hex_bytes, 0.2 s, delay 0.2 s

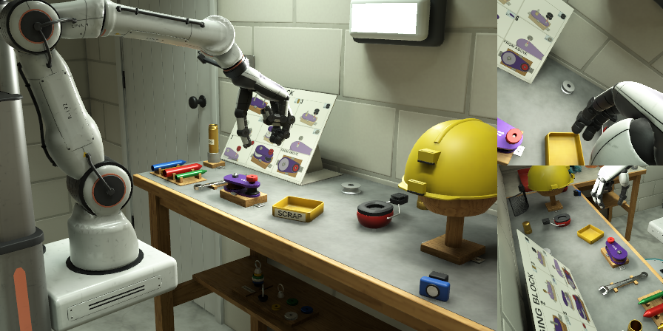R 32 326 1463, 0 100 -1, 89 0 46, 61, tips 21 25 177, 34 107 178, 9 108 178, -14 57 94, -30 55 85. Base. Camera 533, 0 26 96, 100 1 0

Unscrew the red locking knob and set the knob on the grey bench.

98E7D98027FC7FD8878F280180C7FA8008008008008008008017FF80C800800800800800800
